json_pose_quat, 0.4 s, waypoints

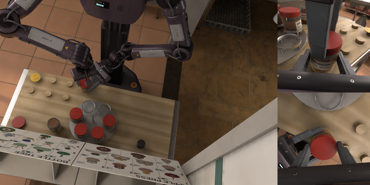R 331 -73 973, 1 0 -100, 55 -83 0, 58. L 327 -70 928, 72 -61 -34, -65 -76 0, 57. Base. Camera 948 139 2227, -44 4 -90, -16 98 13
{"right": {"position": [0.331, -0.073, 0.973], "rotation": [0.001, 0.957, 0.289, 0.003], "gripper": 0.058}, "left": {"position": [0.327, -0.070, 0.928], "rotation": [0.196, 0.768, -0.283, 0.540], "gripper": 0.057}, "base": [0.000, 0.000, 0.000]}

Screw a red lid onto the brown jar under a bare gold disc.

{"right": {"position": [0.331, -0.073, 0.970], "rotation": [0.001, 0.957, 0.290, 0.002], "gripper": 0.068}, "left": {"rotation": [0.197, 0.769, -0.283, 0.539], "gripper": 0.044}}
